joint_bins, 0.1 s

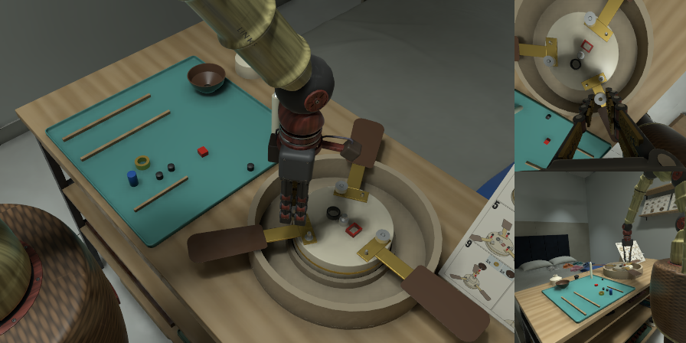R joints 15 11 37 97 1 35 -148, 523 -131 148, 0 1 -100, -74 -67 0, 23. Torso joints 254. Base. Camera 135 -542 868, 40 54 -74, 79 -61 -1

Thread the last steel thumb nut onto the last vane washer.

130 134 129 123 128 126 112 0 128 128 128 128
